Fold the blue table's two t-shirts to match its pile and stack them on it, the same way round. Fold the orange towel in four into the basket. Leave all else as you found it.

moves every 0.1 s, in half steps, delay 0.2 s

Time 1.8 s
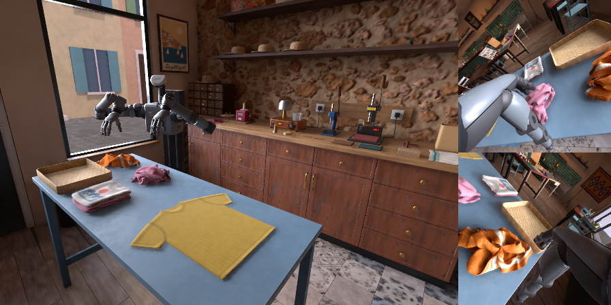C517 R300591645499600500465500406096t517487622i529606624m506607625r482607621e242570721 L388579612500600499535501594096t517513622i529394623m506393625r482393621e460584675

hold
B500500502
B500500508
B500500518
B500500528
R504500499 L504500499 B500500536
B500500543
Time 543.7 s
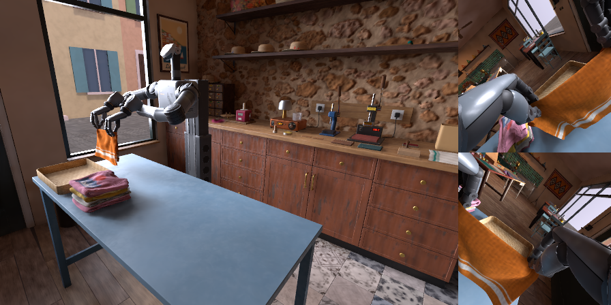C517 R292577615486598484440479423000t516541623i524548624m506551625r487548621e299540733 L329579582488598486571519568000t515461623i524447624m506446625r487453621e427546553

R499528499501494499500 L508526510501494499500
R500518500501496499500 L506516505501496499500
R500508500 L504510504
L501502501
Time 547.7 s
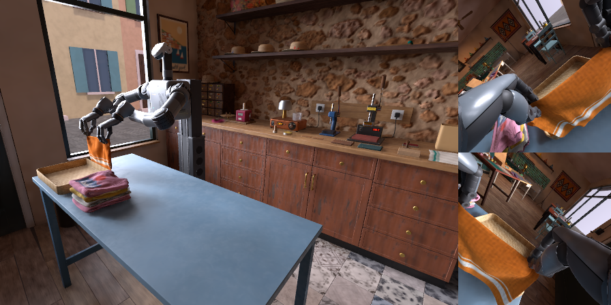C517 R281585605488598485445481419000t516541623i524548624m506551625r487548621e289542723 L320586575490599486567517573000t515461623i524447624m506446625r487453621e415549544

hold
hold
hold
hold
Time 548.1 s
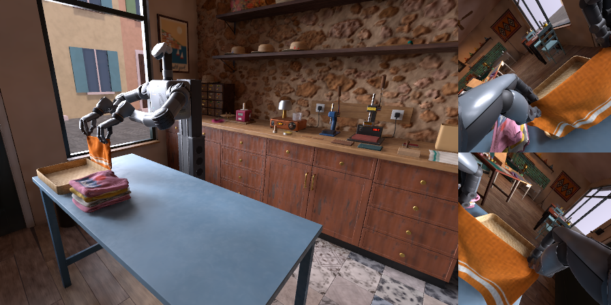C517 R281585605488598485445481419000t516541623i524548624m506551625r487548621e289542723 L320586575490599486567517573000t515461623i524447624m506446625r487453621e415549544

hold
hold
hold
hold
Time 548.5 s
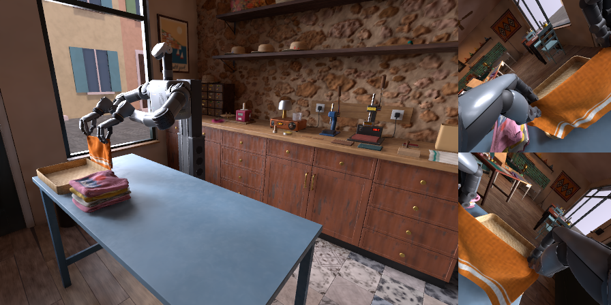C517 R281585605488598485445481419000t516541623i524548624m506551625r487548621e289542723 L320586575490599486567517573000t515461623i524447624m506446625r487453621e415549544

hold
hold
hold
hold
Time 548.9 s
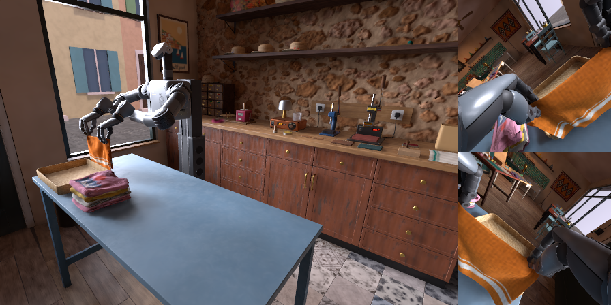C517 R281585605488598485445481419000t516541623i524548624m506551625r487548621e289542723 L320586575490599486567517573000t515461623i524447624m506446625r487453621e415549544

hold
hold
hold
hold
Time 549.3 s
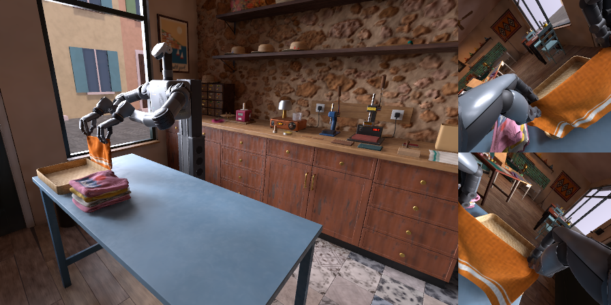C517 R281585605488598485445481419000t516541623i524548624m506551625r487548621e289542723 L320586575490599486567517573000t515461623i524447624m506446625r487453621e415549544

hold
hold
hold
R497504494 L497504494
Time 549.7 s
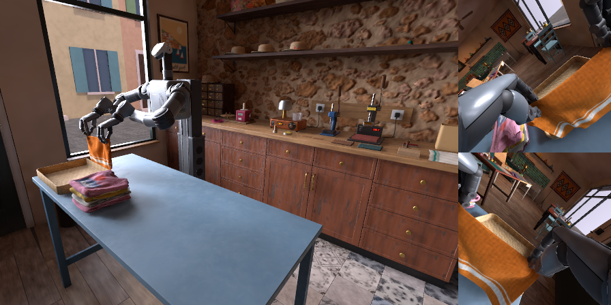C517 R281585605488598485445481419000t516541623i524548624m506551625r487548621e289542723 L320586575490599486567517573000t515461623i524447624m506446625r487453621e415549544

R491508489 L492508488
R485512481501500499500 L488512481501500499500
R482516475 L483516477
R480518474 L483518477
R480516474 L483518477
